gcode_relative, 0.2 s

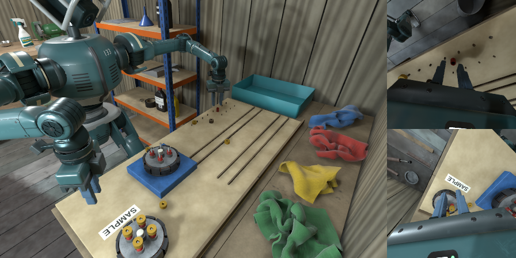R 521 -266 163, 0 -1 -100, -71 71 0, 22. L 367 470 63, 0 0 -100, 63 78 0, 28. Base. Camera 917 -359 567, -54 63 -56, 76 65 -1

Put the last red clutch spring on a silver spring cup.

T2 G91 G1 X1.7 Y2.6 Z-8.6
